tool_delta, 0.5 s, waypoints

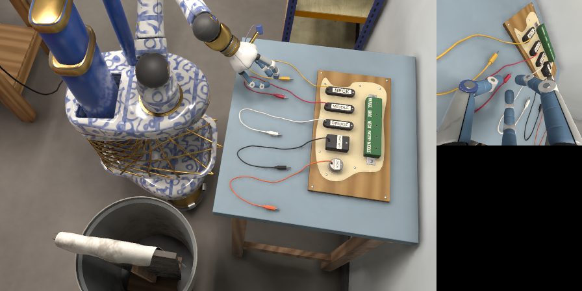R 121 1097 683, 73 65 -23, 5 -39 -92, 25, tips 0 -20 146, 18 10 147, -18 10 147. Base. Camera 1163, -3 92 39, 100 3 0

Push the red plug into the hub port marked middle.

R481506536498501500501t500501500i499500499m501500500 B500500500
